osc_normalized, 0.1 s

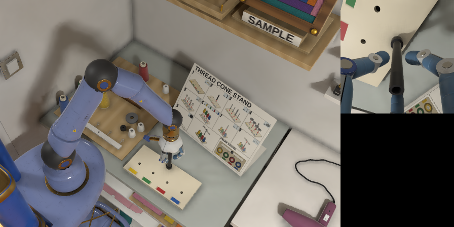R 378 -236 109, 0 -1 -100, 100 1 0, 26, tips 0 -21 146, 18 11 146, -18 11 147. Base. Camera -275 -647 1439, 50 32 -80, 59 -81 4

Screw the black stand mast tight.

[0.000, 0.000, 0.000, 0.000, 0.000, 0.000, 0.75, 0.000, 0.019, 0.000, -0.006, -0.006, 0.000, 0.006, -0.006, 0.000, 0.000, 0.000, 0.000]
